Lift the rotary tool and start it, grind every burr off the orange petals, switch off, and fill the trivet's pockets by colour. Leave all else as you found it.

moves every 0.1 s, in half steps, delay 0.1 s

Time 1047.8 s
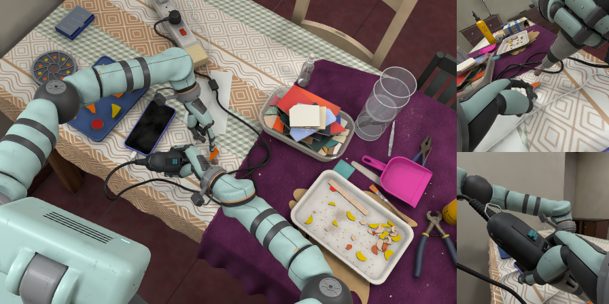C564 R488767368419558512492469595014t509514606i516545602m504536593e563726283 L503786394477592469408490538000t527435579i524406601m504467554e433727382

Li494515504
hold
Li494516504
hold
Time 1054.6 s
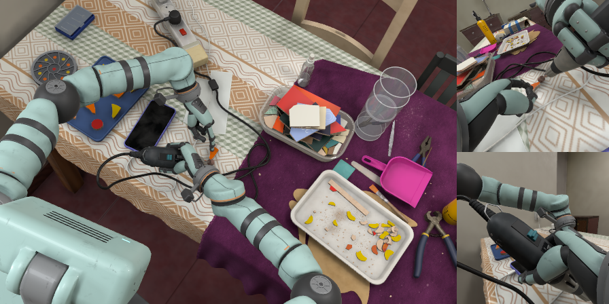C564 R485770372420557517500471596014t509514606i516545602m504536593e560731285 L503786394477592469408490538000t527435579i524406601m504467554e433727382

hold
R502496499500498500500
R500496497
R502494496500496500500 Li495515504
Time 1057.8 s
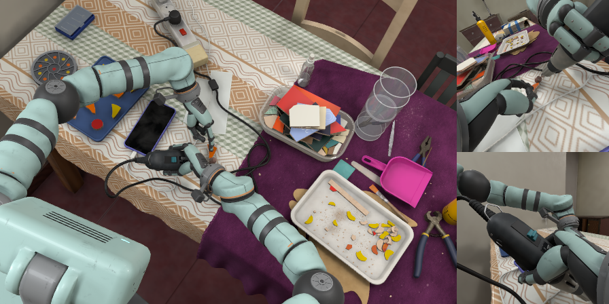C564 R487770370418557509490471595014t509514606i516545602m504536593e560728286 L503786394477592469408490538000t527435579i524407602m504467554e433727382

hold
Li494510503
hold
hold
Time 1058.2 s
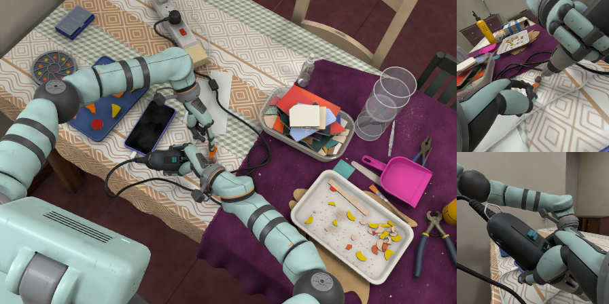C564 R487770370418557509490471595014t509514606i516545602m504536593e560728286 L503786394477592469408490538000t527435579i524406602m504467554e433727382

Li494510503
hold
Li494510502
R503496500
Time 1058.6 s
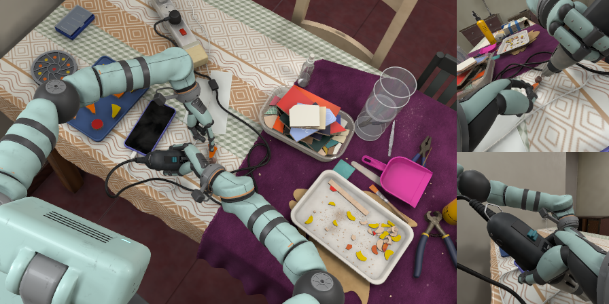C564 R487770370418557509490471595014t509514606i516545602m504536593e560728286 L503786394477592469408490538000t527435579i524406602m504467554e433727382

Li494511503
hold
hold
hold
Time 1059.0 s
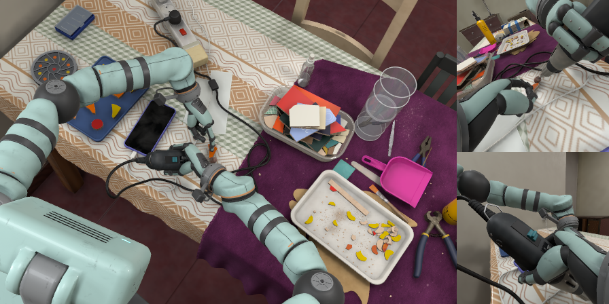C564 R488770370418557509490471595014t509514606i516545602m504536593e560728286 L503786394477592469408490538000t527435579i524406601m504467554e433727382

Li494512504
hold
Li494513504
R500496500
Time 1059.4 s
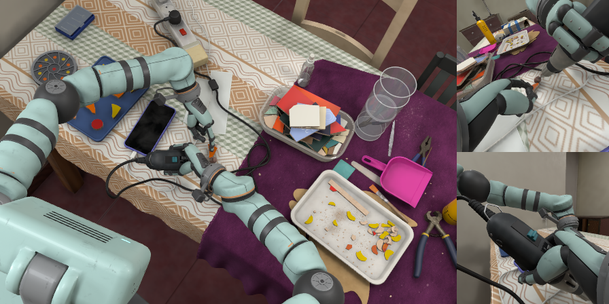C564 R488770370418557509490471595014t509514606i516545602m504536593e560728286 L503786394477592469408490538000t527435579i524406601m504467554e433727382

hold
hold
R502496499
R503496497499498498500 Li494513503
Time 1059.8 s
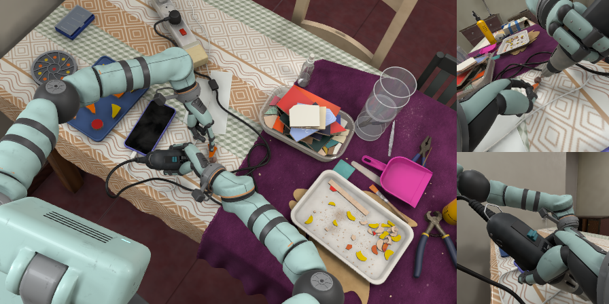C564 R488770371418557509490471595014t509514606i516545602m504536593e560728286 L503786394477592469408490538000t527435579i524407602m504467554e433727382

R503496497499496498500
R503494497
R503494497500496500500
Li494513504
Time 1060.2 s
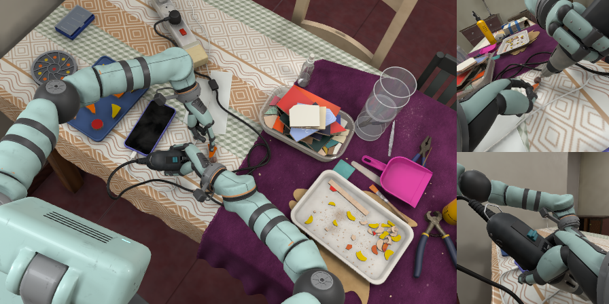C564 R488770370418557507488471595014t509514606i516545602m504536593e560727286 L503786394477592469408490538000t527435579i524408602m504467554e433727382

R502496499500496500500
R502496496
R502496496500496497500 L493514498
R503496497
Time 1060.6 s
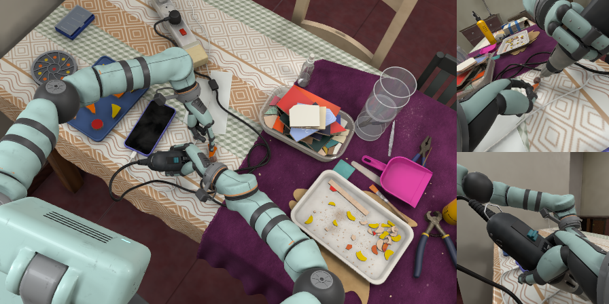C564 R488770370418556505486471595014t509514606i516545602m504536593e560727286 L503786394477592469408490538000t527435579i524407602m504467554e433727382

R503496497500496500500
hold
R502496496500498500500
R503496497499496498500
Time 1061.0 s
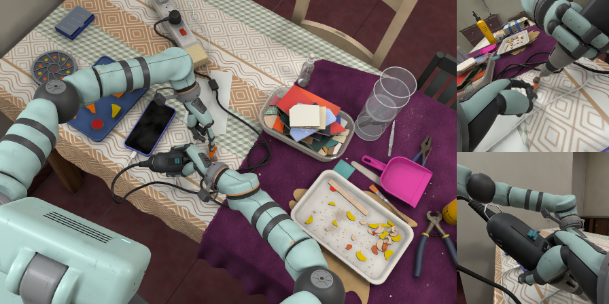C564 R489770369418557503483471594014t509514606i516545602m504536593e560726286 L503786394477592469408490538000t527435579i524407602m504467554e433727382

R503496497
R502494499500498500500 Li495514503
R502494499500498500500
hold
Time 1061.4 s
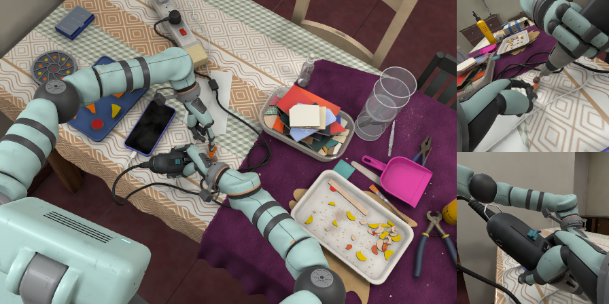C564 R489770369418557501481471594014t509514606i516545602m504536593e560726287 L503786394477592469408490538000t527435579i524407602m504467554e433727382

hold
hold
hold
Li494514504
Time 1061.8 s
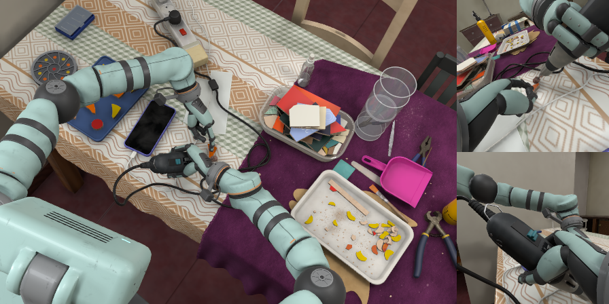C564 R489770368418557501481471594014t509514606i516545602m504536593e560726287 L503786394477592469408490538000t527435579i524408602m504467554e433727382

hold
hold
R502496499500498500500
R503496497500496500500
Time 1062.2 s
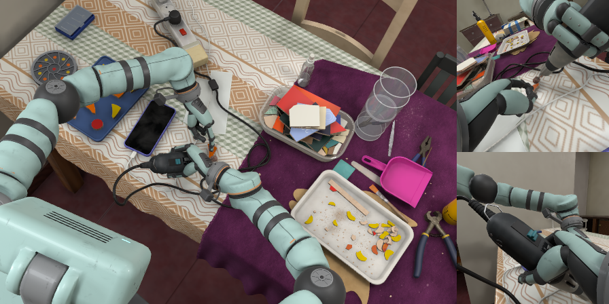C564 R489770368418557501481471594014t509514606i516545602m504536593e560725287 L503786394477592469408490538000t527435579i524408602m504467554e433727382

hold
hold
hold
R502496499499498498500
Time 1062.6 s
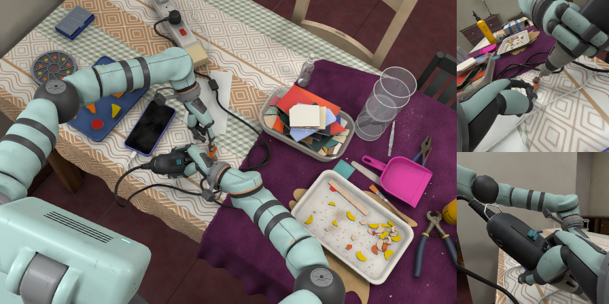C564 R489770368418557499479471593014t509514606i516545602m504536593e560725287 L503786394477592469408490538000t527435579i524408602m504467554e433727382

R502496496
R502496496502498499500
R502498499502496499500
R502496499
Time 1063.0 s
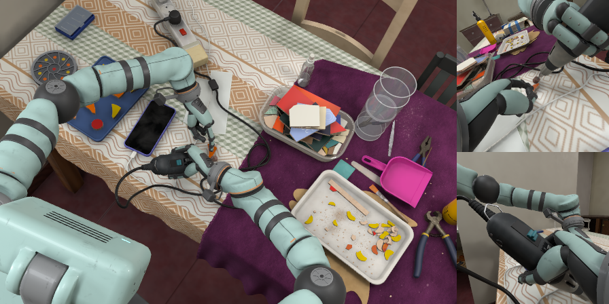C564 R490770368418557498478471593014t509514606i516545602m504536593e560725287 L503786394477592469408490538000t527435579i524408602m504467554e433727382

R502496499
hold
hold
R502496499500498500500
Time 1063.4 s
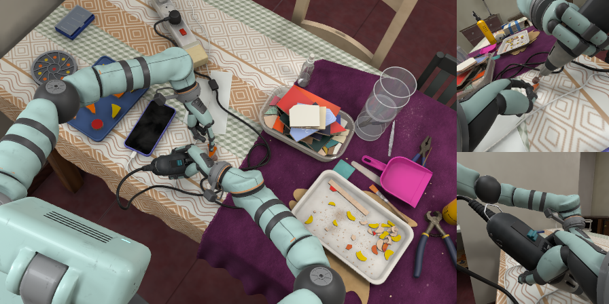C564 R490770368418557497476471593014t509514606i516545602m504536593e560725287 L503786394477592469408490538000t527435579i524408602m504467554e433727382

hold
R503496497499498498500
hold
R500496497500498500500
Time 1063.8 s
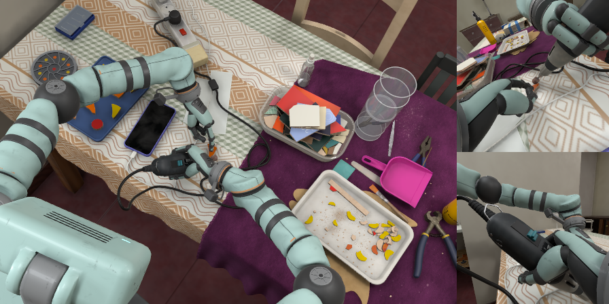C564 R490770367418557496475471592014t509514606i516545602m504536593e560724288 L503786394477592469408490538000t527435579i524408602m504467554e433727382

R500496497500498500500
hold
hold
hold
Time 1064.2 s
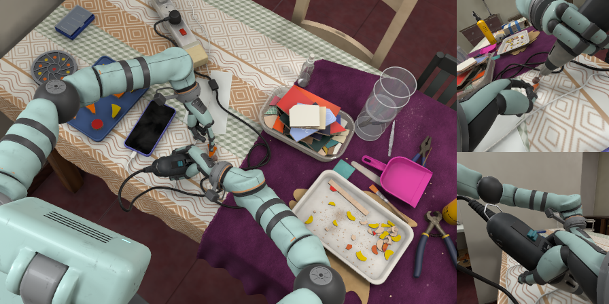C564 R490770367418557495474471592014t509514606i516545602m504536593e560724288 L503786394477592469408490538000t527435579i524408602m504467554e433727382

hold
hold
R500496500
Li494513503
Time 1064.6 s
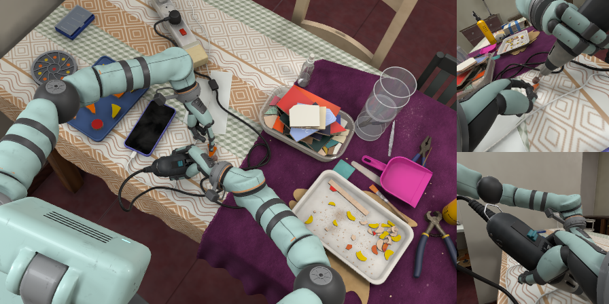C564 R490770367418557495474471592014t509514606i516545602m504536593e560724288 L503786394477592469408490538000t527435579i524408602m504467554e433727382

R502496499500498500500
hold
hold
hold
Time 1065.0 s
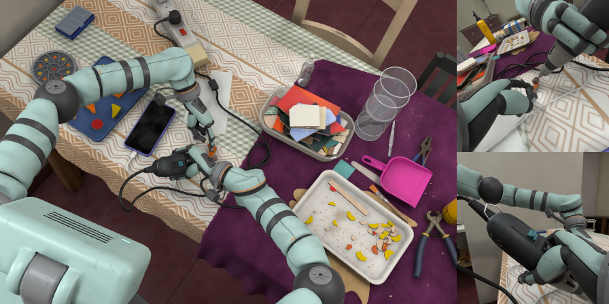C564 R490770367418557494473471592014t509514606i516545602m504536593e560725288 L503786394477592469408490538000t527435579i524408602m504467554e433727382

R502496499499498498500
hold
hold
R502496499
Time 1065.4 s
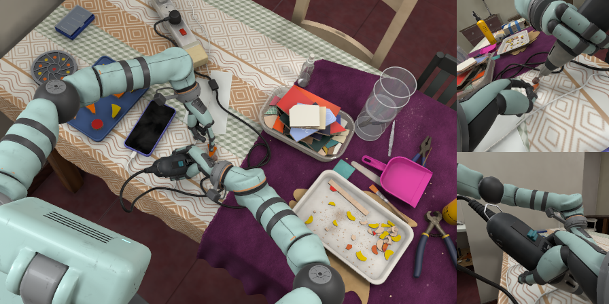C564 R490770367418557493473471592014t509514606i516545602m504536593e560724288 L503786394477592469408490538000t527435579i524408602m504467554e433727382

hold
hold
R500496500500498500500
R502496499 Li494513504
